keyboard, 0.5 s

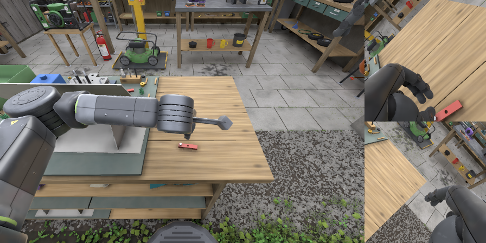R 331 99 273, 0 100 0, -26 0 97, 96, tips 15 -11 123, 23 106 124, 6 106 125, -10 40 66, -22 39 60. L 20 408 308, 0 100 0, -17 0 -99, 12, tips 16 -35 123, 23 -62 125, 6 -62 124, -10 -40 65, -21 -39 58. Base. Head 0 45. Camera 491, 0 75 66, 100 0 0

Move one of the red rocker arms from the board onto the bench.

L> r100 z8
